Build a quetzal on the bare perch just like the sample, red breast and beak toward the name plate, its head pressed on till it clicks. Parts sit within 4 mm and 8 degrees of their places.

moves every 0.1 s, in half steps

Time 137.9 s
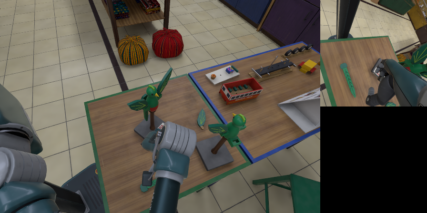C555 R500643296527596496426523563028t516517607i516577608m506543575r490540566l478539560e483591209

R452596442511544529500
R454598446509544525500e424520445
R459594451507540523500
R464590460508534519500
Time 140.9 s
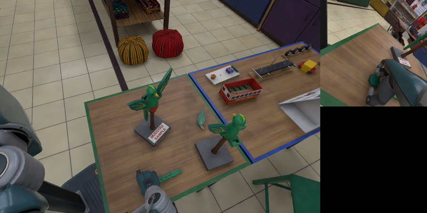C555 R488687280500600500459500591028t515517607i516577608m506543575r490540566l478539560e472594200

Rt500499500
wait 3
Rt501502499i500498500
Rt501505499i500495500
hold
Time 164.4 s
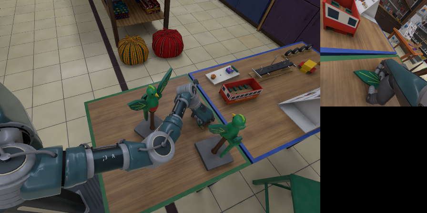C555 R556689360500600501591500459022t516521606i517572607m506544570r490540562l479539556e496625296

Rt501508498m500500497
Ri501492498m500500497r500500497l500500498
Rm500500497r500501497l500500498
hold
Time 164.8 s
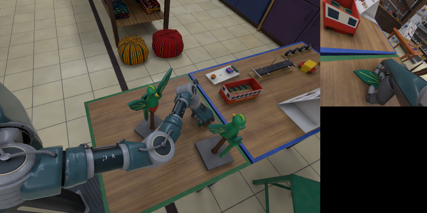C555 R556689360500600501591500459022t517521606i517572607m506544566r490540558l479540553e496625296

Rt500508498m500500497r500501498l500501498
hold
hold
R496492500m500501499r500501499l500501499
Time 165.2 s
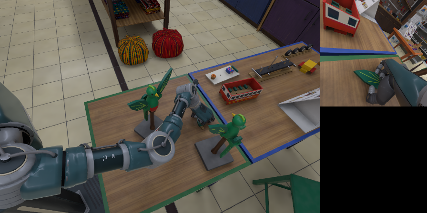C555 R556689360500600501591500459022t516521606i517572607m506544564r490541557l478541552e496625296

R496482500
R498470500
R498464498r499502499
R498474498
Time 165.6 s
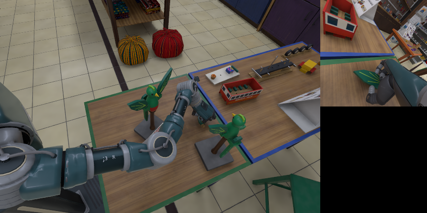C555 R556683360500600501591500459022t516521606i517572607m506545563r490543556l478541551e497623295

R496490500
R496498502
hold
R496496500
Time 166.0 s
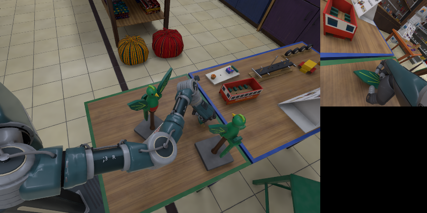C555 R556682360500600501591500459022t516521606i517572607m506545563r490543556l478541551e497623294

R494476501500502502500
R494450503500504504500
R496422502499506510500
R500402498500508516500
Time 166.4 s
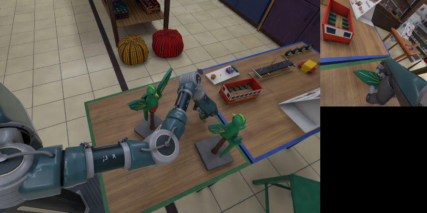C555 R555671360495600500590505457022t516521606i517572607m506545563r490543556l478541551e498619295

R509390489505510523500e517440510
R518386482511512527500e515434506
R529384471519512530500e516432502
R538388466524512533500
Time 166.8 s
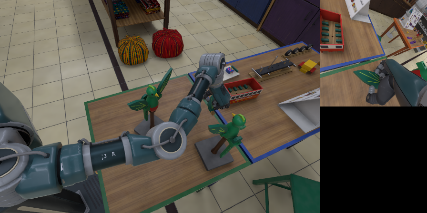C555 R560647357475596513583528451022t516521606i517572607m506545563r490543556l478541551e502607295

R545396457533510532500
R548404453541510531500
R550412447547510527500
R546420447552510524500
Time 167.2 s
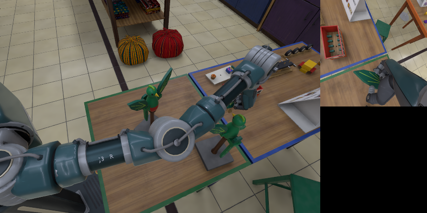C555 R570627348457579543570560460022t516521606i517572607m506545563r490543556l478541551e504593292

R543430444552510520500
R537438444553512516500
R528448447555512512500
R522456444555512510500
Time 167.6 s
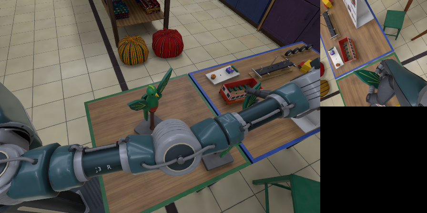C555 R578613338454551573559579483022t516521606i517572607m506545563r490543556l478541551e506586284

R514464445555514508500
R504468448555514508500
R494476449554514506500
R485482456550514504500e486588414
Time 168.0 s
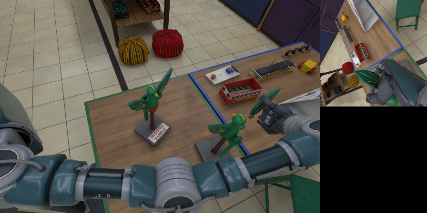C555 R580605327461516591555583509022t516521606i517572607m506545563r490543556l478541551e507601266

R480500466540512504500
R477518475532510504500
R483532486520506502500
R491538495
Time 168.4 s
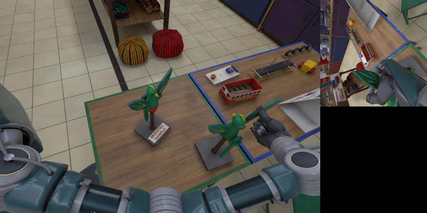C555 R578608322468498595555581521022t516521606i517572607m506545563r490543556l478541551e502616253

R496526502
hold
R494500499
hold
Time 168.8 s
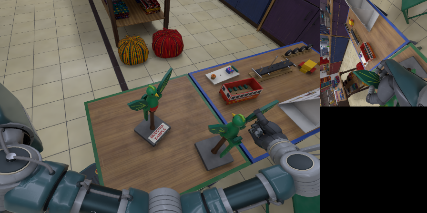C555 R578611322467498594555581521022t516521606i517572607m506545563r490543556l478541551e502618253

hold
R494500501
R492502501500502498500
R492502499
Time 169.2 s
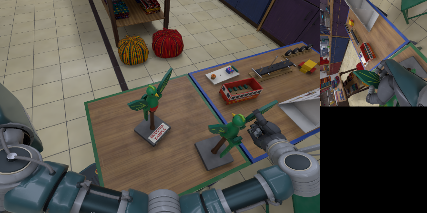C555 R577612322468498595556581520022t516521606i517572607m506545563r490543556l478541551e501619252

R492500499
R494502499500502500500
R494508499
R496510500
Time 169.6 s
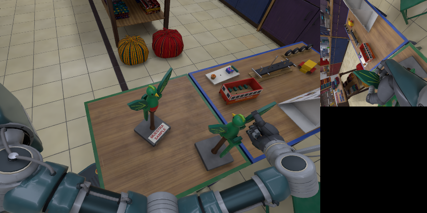C555 R577613322469498595556581520022t516521606i517572607m506545563r490543556l478541551e500620251

R496510500500502500500
R496512500500504502500
R496496500500498500500
hold
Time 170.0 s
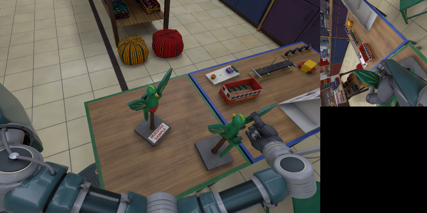C555 R577613322469498595556581520022t516521606i517572607m506545563r490543556l478541551e500621251

hold
hold
hold
hold
R494490501
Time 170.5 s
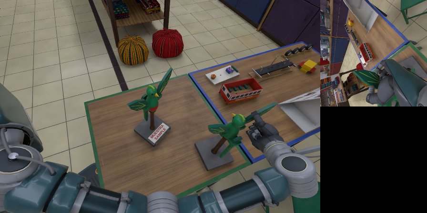C555 R577613322469498595556581520022t516521606i517572607m506545563r490543556l478541551e500620251

R494484501
hold
R496494500
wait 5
R494500499
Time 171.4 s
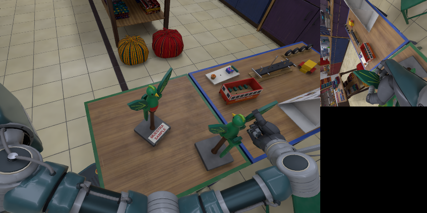C555 R577611322469498595556581520022t516521606i517572607m506545563r490543556l478541551e501620251

hold
hold
hold
R498498502498500498500
R500498502496498500500
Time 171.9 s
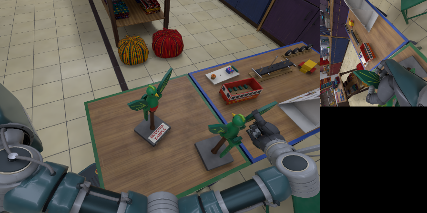C555 R577612322469498595556580520022t516521606i517572607m506545563r490543556l478541551e501620251

R500500500
R498506500498500500500
R496510500
R494510499500502500500
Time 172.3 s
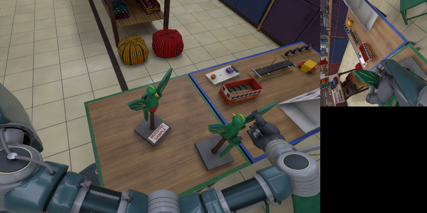C555 R578613322468500595556581519022t516521606i517572607m506545563r490543556l478541551e501619252

R496510500500504502500
R496510500500506504500
R498508498498506504500
R496510498498506502500
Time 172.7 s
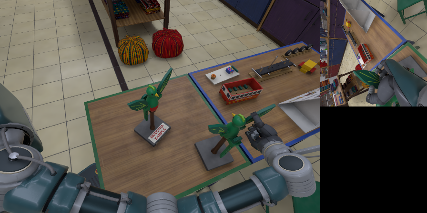C555 R578615322472500596554582516022t516521606i517572607m506545563r490543556l478541551e500621251

R496510500500504502500
R496508500500504502500
hold
hold
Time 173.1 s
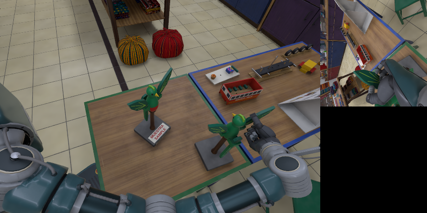C555 R578617322474500597554583514022t516521606i517572607m506545563r490543556l478541551e499622250

Rt500508497i501493499
Rt500504499i501497500
Rt500499500i500499500
Ri500501499
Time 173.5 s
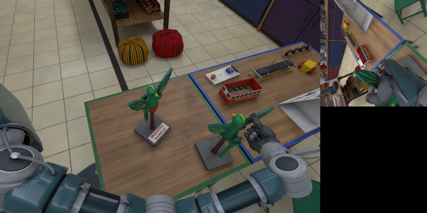C555 R578617322474500597554583514023t517521606i517573608m506545563r490543556l478541551e499622250

Rt499498500i499502499
Rt499498500
Rt498497500i499503500
Rt500496500i500504500m500499505r500499502l501498502
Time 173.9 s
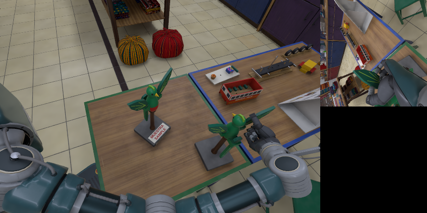C555 R578617322474500597554583514027t515518607i516575607m506545563r490543556l478541551e499622250

Rm500498507r500498506l501498505
Ri500502500m500498507r500499504l500499504
Rm500500506r500497504l500499503
R502494496r500498504l500500502
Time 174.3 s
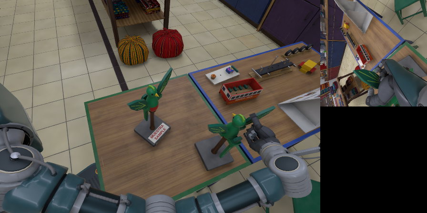C555 R578617322474500597554583514030t516516607i516578607m506543571r490541561l478539555e499622250

R512490487m500501503
R525484479l501500502
R533478472r500500502
R522474462r500501502l500500502
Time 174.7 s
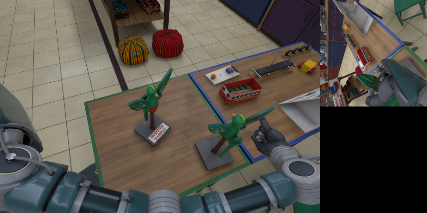C555 R583615318474500597554583515031t516516607i516578607m506544574r490539565l479539558e502617253

R497472451l500500502
R482470444
R476470443
R478474449
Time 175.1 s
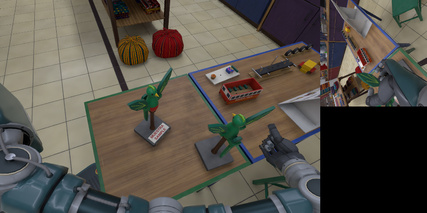C555 R582609307474500597554583515031t516516607i516578607m506544574r490540566l478539560e501615246

R480478460
R487486476
R493494491
hold
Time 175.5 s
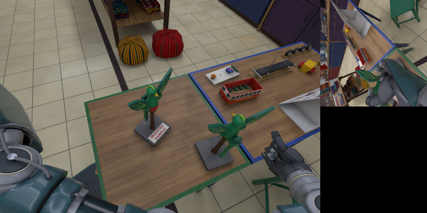C555 R580606301474500597554583515031t516516607i516578607m506544574r490540566l478539560e500614242

hold
hold
hold
hold
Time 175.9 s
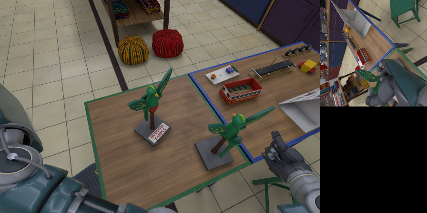C555 R580606301474500597554583515031t516516607i516578607m506544574r490540566l478539560e500614242

hold
hold
hold
hold
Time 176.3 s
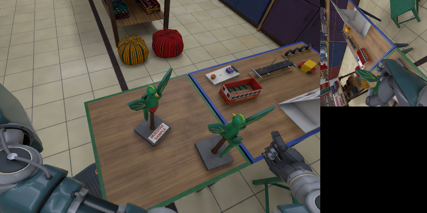C555 R580606301474500597554583515031t516516607i516578607m506544574r490540566l478539560e500614242

done
